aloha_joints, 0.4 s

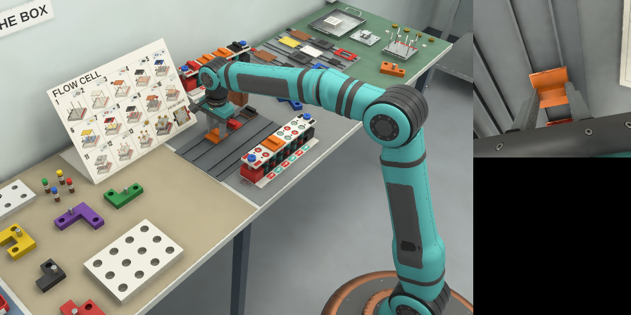R joints -21 18 89 0 73 92, 776 273 31, 0 0 -100, 95 32 0, 39. Camera -273 859 1030, 62 -39 -68, -51 -86 3
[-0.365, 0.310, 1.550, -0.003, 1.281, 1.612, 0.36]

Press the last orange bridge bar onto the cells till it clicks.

[-0.365, 0.302, 1.519, -0.003, 1.320, 1.611, 0.26]
